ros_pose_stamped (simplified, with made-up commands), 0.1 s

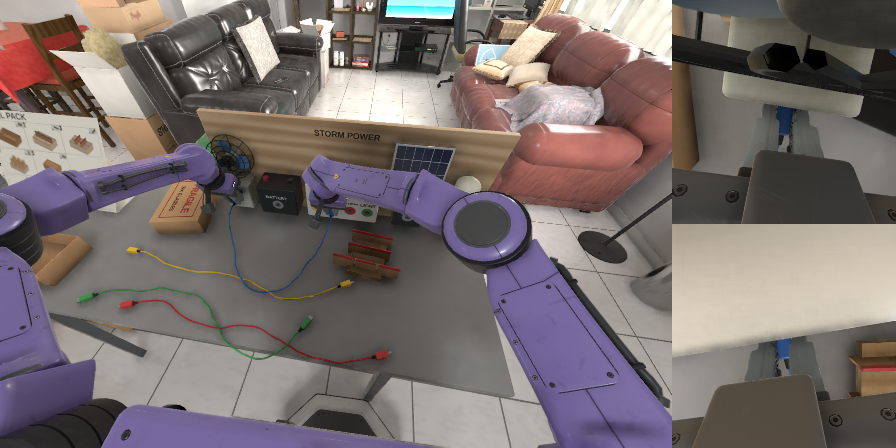R 631 77 88, 41 -3 -91, -5 -100 0, 14. L 647 385 88, 40 -2 -92, -5 -100 0, 14. Base. Camera 117 8 617, 65 7 -75, 11 -99 0
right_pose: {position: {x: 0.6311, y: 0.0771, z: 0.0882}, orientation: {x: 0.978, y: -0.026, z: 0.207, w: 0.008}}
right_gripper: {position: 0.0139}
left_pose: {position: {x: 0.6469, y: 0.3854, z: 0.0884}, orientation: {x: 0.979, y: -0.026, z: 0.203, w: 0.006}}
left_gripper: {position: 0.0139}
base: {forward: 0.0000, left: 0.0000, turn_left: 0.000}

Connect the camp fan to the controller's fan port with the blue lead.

right_pose: {position: {x: 0.6339, y: 0.0775, z: 0.0860}, orientation: {x: 0.976, y: -0.024, z: 0.218, w: 0.006}}
right_gripper: {position: 0.0000}
left_pose: {position: {x: 0.6496, y: 0.3859, z: 0.0871}, orientation: {x: 0.976, y: -0.025, z: 0.217, w: 0.006}}
left_gripper: {position: 0.0000}
base: {forward: 0.0003, left: 0.0000, turn_left: -0.001}
